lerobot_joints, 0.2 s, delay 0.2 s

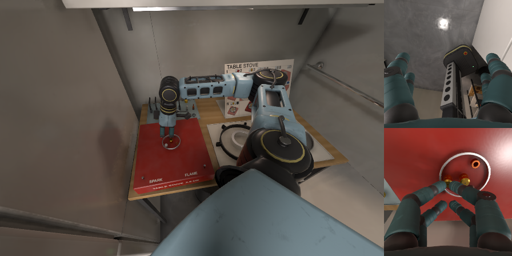R joints 88 76 -91 120 89 -77 -93, 430 -273 952, 13 14 -98, -74 68 -1, 3, tips 19 -10 131, 19 9 130, -19 9 131, -19 -9 131. L joints 76 142 -47 133 -61 109 -34, 155 460 1132, -4 7 -100, 83 -55 -7, 112, tips 19 66 131, 19 -66 131, -19 -66 131, -19 66 131. Torso joints 696. Base. Head -50 47. Camera 101 -59 1396, 44 -52 -74, -76 -64 0
{"right_j1.pos": 88.4, "right_j2.pos": 76.2, "right_j3.pos": -91.3, "right_j4.pos": 120.3, "right_j5.pos": 88.6, "right_j6.pos": -76.7, "right_j7.pos": -93.2, "right_grip.pos": 3, "right_thumb_x.pos": 18.5, "right_thumb_y.pos": -10.1, "right_thumb_z.pos": 131.2, "right_index_x.pos": 18.6, "right_index_y.pos": 9.5, "right_index_z.pos": 130.5, "right_middle_x.pos": -18.6, "right_middle_y.pos": 9.4, "right_middle_z.pos": 131.0, "right_ring_x.pos": -18.6, "right_ring_y.pos": -9.2, "right_ring_z.pos": 131.1, "left_j1.pos": 76.3, "left_j2.pos": 141.8, "left_j3.pos": -46.5, "left_j4.pos": 133.0, "left_j5.pos": -61.3, "left_j6.pos": 109.1, "left_j7.pos": -34.5, "left_grip.pos": 100, "left_thumb_x.pos": 18.6, "left_thumb_y.pos": 66.1, "left_thumb_z.pos": 131.1, "left_index_x.pos": 18.6, "left_index_y.pos": -66.1, "left_index_z.pos": 131.0, "left_middle_x.pos": -18.6, "left_middle_y.pos": -66.1, "left_middle_z.pos": 131.0, "left_ring_x.pos": -18.6, "left_ring_y.pos": 66.1, "left_ring_z.pos": 131.0, "t1.pos": 696.0, "forward.pos": 0.0, "left.pos": 0.0, "turn_left.pos": 0.0, "pan.pos": -49.9, "tilt.pos": 47.4}

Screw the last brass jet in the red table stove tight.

{"right_j1.pos": 88.2, "right_j2.pos": 73.7, "right_j3.pos": -91.8, "right_j4.pos": 123.1, "right_j5.pos": 77.1, "right_j6.pos": -82.8, "right_j7.pos": -22.4, "right_grip.pos": 4, "right_thumb_x.pos": 18.9, "right_thumb_y.pos": -9.4, "right_thumb_z.pos": 130.8, "right_index_x.pos": 18.6, "right_index_y.pos": 10.4, "right_index_z.pos": 132.0, "right_middle_x.pos": -18.6, "right_middle_y.pos": 9.7, "right_middle_z.pos": 131.1, "right_ring_x.pos": -18.6, "right_ring_y.pos": -9.5, "right_ring_z.pos": 131.2, "left_j1.pos": 76.2, "left_j2.pos": 141.6, "left_j3.pos": -46.1, "left_j4.pos": 132.9, "left_j5.pos": -61.1, "left_j6.pos": 109.3, "left_j7.pos": -34.3, "left_grip.pos": 100, "left_thumb_x.pos": 18.6, "left_thumb_y.pos": 66.1, "left_thumb_z.pos": 131.1, "left_index_x.pos": 18.6, "left_index_y.pos": -66.1, "left_index_z.pos": 131.0, "left_middle_x.pos": -18.6, "left_middle_y.pos": -66.1, "left_middle_z.pos": 131.0, "left_ring_x.pos": -18.6, "left_ring_y.pos": 66.1, "left_ring_z.pos": 131.0, "t1.pos": 694.9, "forward.pos": 0.0, "left.pos": 0.0, "turn_left.pos": 0.0, "pan.pos": -49.9, "tilt.pos": 47.4}
